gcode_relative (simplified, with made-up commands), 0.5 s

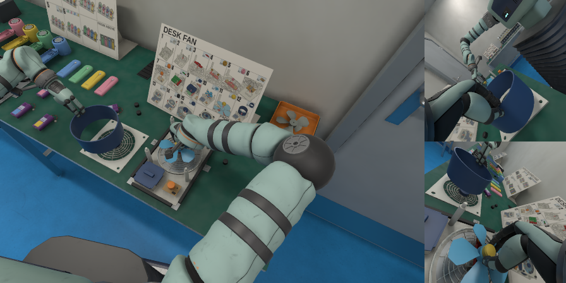R 523 -117 82, 0 0 -100, 76 65 0, 19, tips 13 21 104, 18 55 105, 3 51 105. L 541 226 112, -8 -27 -96, 27 92 -29, 0, tips 12 -33 104, 18 -41 105, 4 -43 105. Base. Camera 127 -276 738, 54 7 -84, 19 -98 4

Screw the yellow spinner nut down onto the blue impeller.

T1 G91 G1 X0.1 Y-0.2 Z-0.4 A-0.1 B0.1 C-40.2 S3.4
T1 M100 (thumb) -0.1 3.6 -0.8
T1 M100 (index) 0.4 -1.2 -1.0
